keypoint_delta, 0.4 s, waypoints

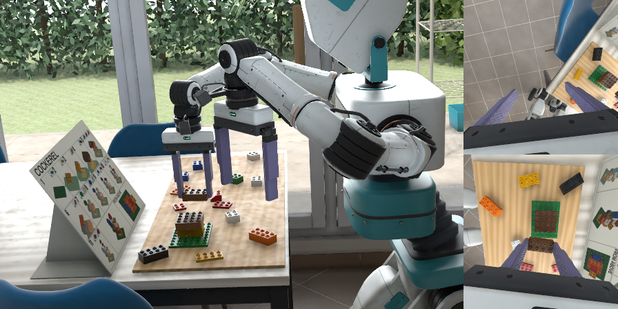R -138 628 1670, 1 100 1, -99 1 17, 63. L -2 487 1311, 0 100 -1, -63 1 78, 128. Base. Camera 733, -2 30 95, 100 7 0

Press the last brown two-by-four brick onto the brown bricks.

R486512446490500508507499490 L500500500500500500500500500 B500500500
